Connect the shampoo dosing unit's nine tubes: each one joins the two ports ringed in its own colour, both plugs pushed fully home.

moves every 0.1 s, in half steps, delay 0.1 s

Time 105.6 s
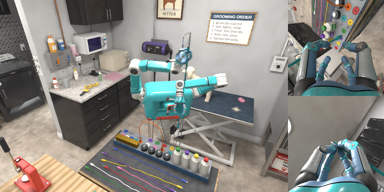C529 R560563492513426434579548462006t500495623i516500623m500514623r494500624e484607547 L563682502493580441436542565044t500528623i529500623m500471623r472500623e638629533

Ri486501493m499487493
Ri486501493m499487493
Ri486501493m499487493
Ri486501493m499487493
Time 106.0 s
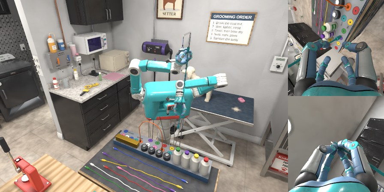C529 R560563492513426434579548462006t500495623i516500623m500514623r494500624e484607547 L563682502493580441436542565044t500528623i529500623m500471623r472500623e638629533

Ri486501493m499487493
Ri486501493m499487493
Ri486501493m499487493
Ri486501493m499487493
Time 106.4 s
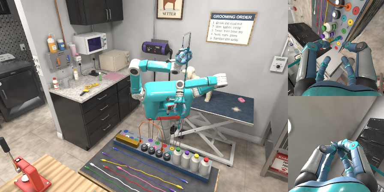C529 R560563492513426434579548462006t500495623i516500623m500514623r494500624e484607547 L563682502493580441436542565044t500528623i529500623m500471623r472500623e638629533

Ri486501493m499487493
Ri486501493m499487493
Ri486501493m499487493
Ri486501493m499487493 L498504499
Ri486501493m499487493 L498516496
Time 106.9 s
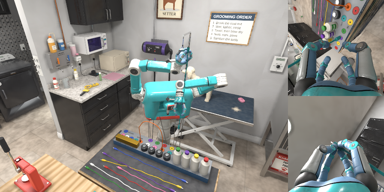C529 R561563492513426434579548462006t500495623i516500623m500514623r494500624e484607547 L563682502493580441436542565044t500528623i529500623m500471623r472500623e638630533

Ri486501493m499487493 L497530493
Ri486501493m499487493 L496542488
Rm499487493 L497548483e489518483
Rm499487493 L496546481
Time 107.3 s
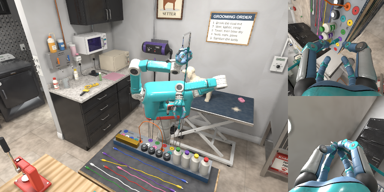C529 R561563492513426434579548462006t500495623i516500623m500514623r494500624e484607547 L562691500493580441436542565044t500528623i529500623m500471623r472500623e636633529

Rm499487493 L496540481
Rm499487493 L496532481
Rm499487493 L498522482
Rm499487493 L498514484
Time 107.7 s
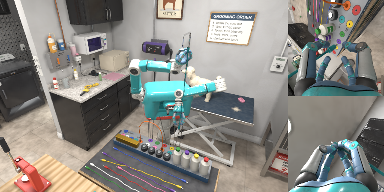C529 R561563492513426434579548462006t500495623i516500623m500514623r494500624e484607547 L561699495493580441436542565044t500528623i529500623m500471623r472500623e635638526

Rm499487493 L498506489
Rm499487493
Ri486501492m499487493
Ri486501492m499487493
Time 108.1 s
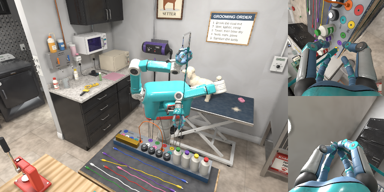C529 R560563492513426434579548462006t500495623i516500623m500514623r494500624e484607547 L561701493493580441436542565044t500528623i529500623m500471623r472500623e634639525

Ri486501492m499487493
Ri486501493m499487493 L503496499t500495500i495500500m500506500r504500500
Ri486501493m499487493 L508496498
Ri486501493m499487493 L509498497t500495500i495500500r504500500
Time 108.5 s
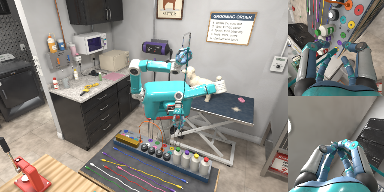C529 R560563492513426434579548462006t500495623i516500623m500514623r494500624e484607547 L561701493493580441436542565040t500526623i527500623m500473624r473500623e635639525

Ri486501493m499487493 L506498499t500495500i495500500m500506499r504500500
Ri486501493m499487493 Lt500495500i495500500m500506500r504500500
Ri486501493m499487493 Lt500495500i495500500r504500500
Ri486501493m499487493 Lt500495500i495500500m500505500r504500500
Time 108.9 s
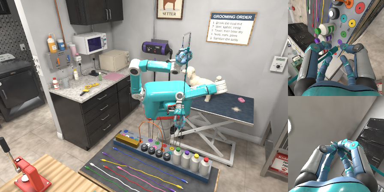C529 R560563492513426434579548462006t500495623i516500623m500514622r494500624e484607547 L562701492493580441436542565027t500520623i521500623m500480623r477500623e636639526

Ri486501493m499487493 Lt500495500i495500500m500506500r504500500
Ri486501493m499487493 Lt500495500i495500500m500506500r504500500
Ri486501493m499487493 Lt500495500i499500500m500501500r504500500
Ri486501493m499487493 Lt500495500m500500499r504500500
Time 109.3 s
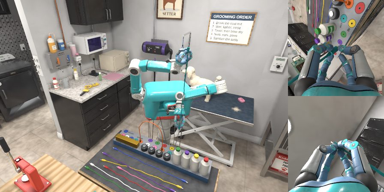C529 R560563492513426434579548462006t500495623i516500623m500514622r494500624e484607547 L562701492493580441436542565017t500514623i518500624m500484624r482500623e636639526

Ri486501493m499487493 Lt500495500i500500499r504500500
Ri486501493m499487493 Lt500495500r505500500
Ri486501493m499487493 Lt500495500r505500500
Ri486501493m499487493 Lt500495500r505500500
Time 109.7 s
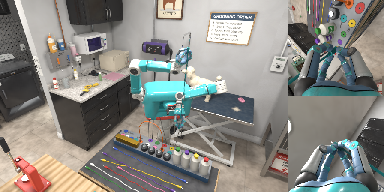C529 R561563492513426434579548462006t500495623i516500623m500514622r494500624e484607547 L562701492493580441436542565012t500508623i518500623m500483623r486500623e636639525

Ri486501493m499487493 Lt500495500r505500500
Ri486501493m499487493 Lr505500500
Ri486501493m499487493 Lt500500499r506500500
Ri486501493m499487493 Lr506500500
